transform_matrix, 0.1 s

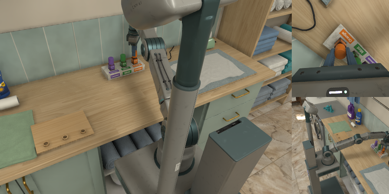R 740 -185 111, 0 0 -100, -75 66 0, 29. Base. Camera -323 397 778, 64 -41 -64, -51 -86 4
matrix: -0.656 -0.755 0.000 0.740 -0.755 0.656 0.001 -0.185 -0.001 0.001 -1.000 0.111; gripper: 0.029
base: 0.000 0.000 0.000

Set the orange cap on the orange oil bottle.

matrix: -0.940 -0.342 0.004 0.740 -0.342 0.940 -0.007 -0.187 -0.002 -0.008 -1.000 0.108; gripper: 0.000
